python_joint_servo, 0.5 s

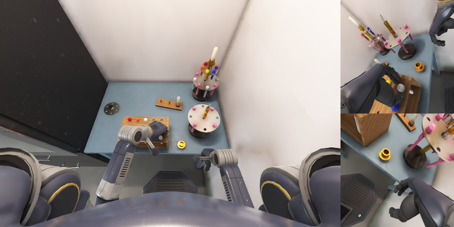R joints -4 -34 1 116 0 -70 4, 212 -190 63, -42 1 -91, 91 0 -42, 41, tips 15 19 124, 24 75 126, 7 74 125, -10 40 66, -22 39 60. L joints -7 -14 -9 114 17 -68 -32, 340 52 142, 0 -1 -100, -70 71 -1, 30, tips 15 -24 125, 23 -69 126, 6 -69 126, -10 -40 66, -21 -39 59. Torso joints 700. Base. Head 0 59. Camera 99 0 786, 52 0 -86, 0 -100 0
right.servo_j([-0.072, -0.593, 0.019, 2.019, 0.003, -1.214, 0.062])
right.gripper.move(0.041)
right.move_thumb(0.015, 0.019, 0.124)
right.move_index(0.024, 0.075, 0.126)
right.move_middle(0.007, 0.074, 0.125)
right.move_ring(-0.010, 0.040, 0.066)
right.move_little(-0.022, 0.039, 0.060)
left.servo_j([-0.124, -0.242, -0.164, 1.994, 0.295, -1.190, -0.551])
left.gripper.move(0.030)
left.move_thumb(0.015, -0.024, 0.125)
left.move_index(0.023, -0.069, 0.126)
left.move_middle(0.006, -0.069, 0.126)
left.move_ring(-0.010, -0.040, 0.066)
left.move_little(-0.021, -0.039, 0.059)
torso.move(0.700)
base.move(0.000, 0.000, 0.000)
head.move(0.000, 1.028)

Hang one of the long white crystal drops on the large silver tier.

right.move_thumb(0.015, 0.018, 0.124)
right.move_ring(-0.010, 0.040, 0.065)
right.move_little(-0.021, 0.039, 0.059)
left.servo_j([-0.125, -0.252, -0.164, 1.976, 0.297, -1.162, -0.560])
left.gripper.move(0.019)
left.move_thumb(0.015, -0.030, 0.125)
left.move_index(0.023, -0.063, 0.126)
left.move_middle(0.006, -0.063, 0.126)
